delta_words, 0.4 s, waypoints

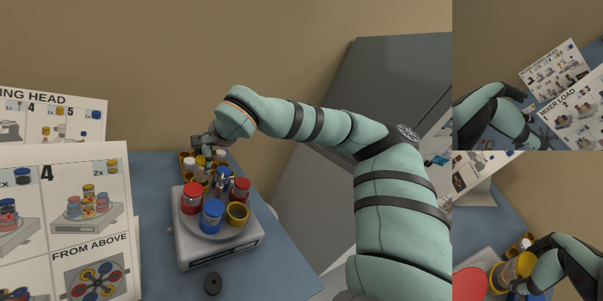R -18 243 340, 0 100 0, -48 0 88, 38, tips 13 10 104, 17 61 105, 3 61 105. L -389 -39 -17, 0 100 0, 59 0 -80, 81, tips 13 10 103, 18 -89 104, 3 -90 105. Base. Head -38 15. Camera 415, 10 49 87, 98 -19 0

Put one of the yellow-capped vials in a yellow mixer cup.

R left 1 down 11 near 1 tipaway 1 tipright 2 close 15t501518497i500489497m500493498 L right 0
